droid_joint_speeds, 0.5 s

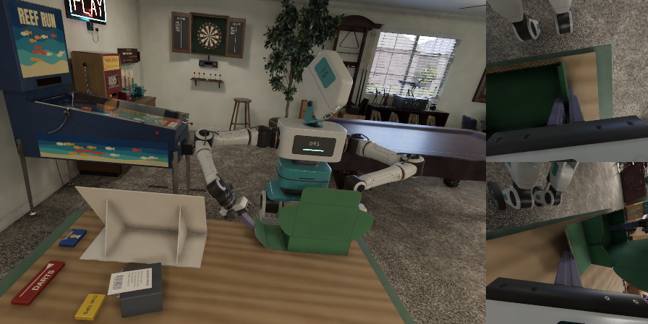R joints 91 73 -112 94 -43 59 -155, 431 -264 854, 1 70 -71, 42 64 64, 0. L joints 93 28 -102 101 -90 79 -109, 444 96 847, 1 0 -100, 2 100 0, 9. Torso joints 327. Base. Camera 1368 -394 1548, -92 4 -38, 1 100 9

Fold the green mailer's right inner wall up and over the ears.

[0.07, 0.01, 0.08, 0.10, -0.05, 0.03, -0.02, 1.00, 0.00, 0.00, 0.00, 0.00, 0.00, 0.00, 0.00, 1.00, 0.000, 0.000, 0.000, 0.000]
